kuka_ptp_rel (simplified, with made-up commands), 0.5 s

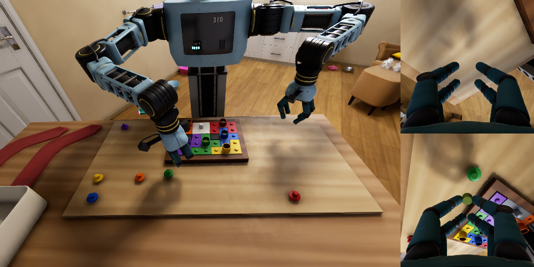R joints 78 30 -83 82 -93 87 20, 514 -100 91, -7 11 -99, -85 -53 0, 15, tips 19 -15 131, 19 15 131, -19 8 129, -19 -9 129. L joints 98 80 -104 130 -93 87 -83, 356 293 118, -3 3 -100, -68 -73 0, 28, tips 19 22 131, 19 -22 131, -19 -22 131, -19 22 131. Torso joints 677. Base. Camera 881 -23 522, -74 -3 -67, 0 100 -4

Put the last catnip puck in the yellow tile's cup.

R: PTP_REL {A1 -0.31, A2 -13.98, A3 -1.66, A4 1.32, A5 -2.47, A6 -0.75, A7 15.32}
R: GRIP(0.3)
